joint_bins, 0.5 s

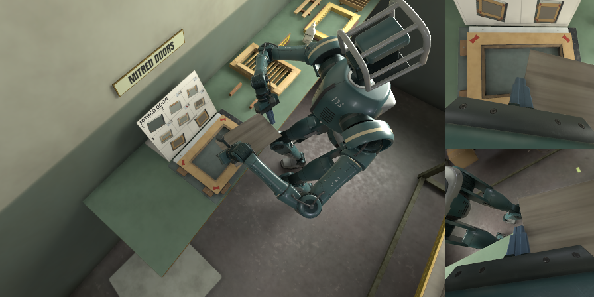R joints 54 39 -58 122 -82 84 -44, 302 -39 113, -32 53 -79, 87 49 -2, 0. L joints 69 36 -65 91 -101 73 -12, 557 97 112, 25 -43 -87, -87 -49 -1, 0. Torso joints 277. Base. Camera 637 568 1131, -7 -44 -90, -99 14 1

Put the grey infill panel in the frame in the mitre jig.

146 94 119 21 135 161 32 0 129 105 126 58 119 110 115 0 128 128 128 128
